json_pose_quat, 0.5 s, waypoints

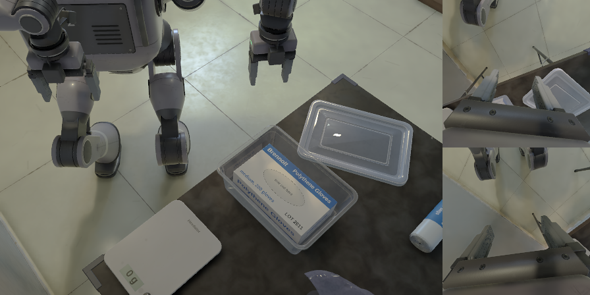R 342 2 164, 0 0 -100, 0 100 0, 94. L 259 438 114, 3 1 -100, -9 100 1, 67. Camera 942 291 829, -56 3 -83, 4 100 1
{"right": {"position": [0.342, 0.002, 0.164], "rotation": [0.000, 0.000, -1.000, 0.000], "gripper": 0.094}, "left": {"position": [0.259, 0.438, 0.114], "rotation": [0.015, -0.044, 0.999, 0.004], "gripper": 0.067}}

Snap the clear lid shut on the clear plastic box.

{"right": {"position": [0.341, 0.002, 0.164]}, "left": {"position": [0.269, 0.505, 0.104], "rotation": [0.079, -0.213, 0.973, 0.028], "gripper": 0.056}}
